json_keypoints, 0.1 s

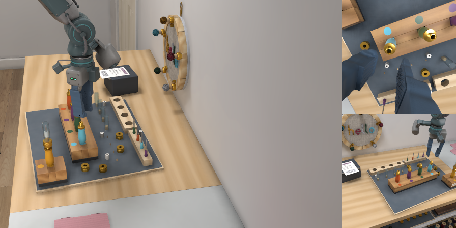R 512 149 171, 1 1 -100, 36 93 2, 31. Base. Camera 625 -1000 822, 11 86 -51, 99 -10 4
{"arm": {"points": [509.8, 147.8, 290.9, 502.3, 125.4, 170.5, 520.9, 173.1, 171.3]}, "base": [0.0, 0.0, 0.000]}

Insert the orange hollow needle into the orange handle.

{"arm": {"points": [548.0, 153.8, 293.7, 538.0, 132.1, 173.3, 560.5, 178.1, 174.0]}, "base": [0.0, 0.2, 0.000]}
